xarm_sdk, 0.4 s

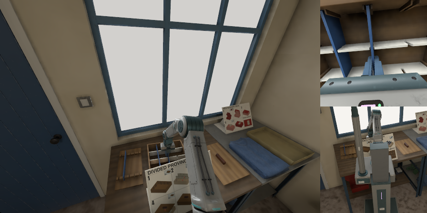R 627 66 844, -1 0 -100, 14 -99 -1, 5. Base. Camera 15 147 1632, 88 -3 -47, -3 -100 0
arm.set_servo_cartesian([627.3, 66.0, 843.6, -179.7, 0.3, 8.0])
arm.set_gripper_position(36)
base.move(0.0, 0.0, 0.0)

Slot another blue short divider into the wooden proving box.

arm.set_servo_cartesian([627.5, 66.1, 842.5, -179.7, 0.4, 8.0])
arm.set_gripper_position(206)
